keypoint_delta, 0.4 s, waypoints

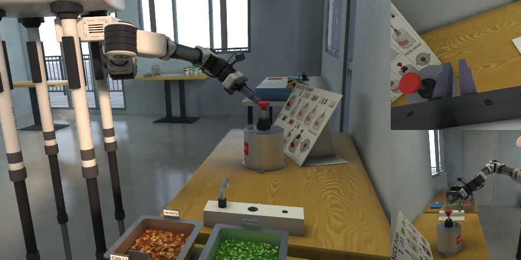R 203 195 1162, 71 63 -30, -40 1 -92, 12. Base. Camera 467, -1 25 97, 100 5 0

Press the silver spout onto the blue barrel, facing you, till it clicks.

R478545432483500440420500424 B500500500
